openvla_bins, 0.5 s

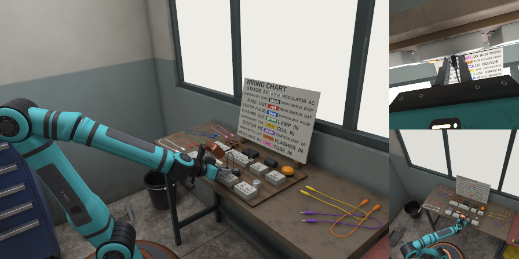R 126 165 1125, 79 14 59, -54 -28 79, 20. Base. Camera 658, -10 -92 -39

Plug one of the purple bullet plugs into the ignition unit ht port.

115 115 114 127 127 130 47 128 128 128
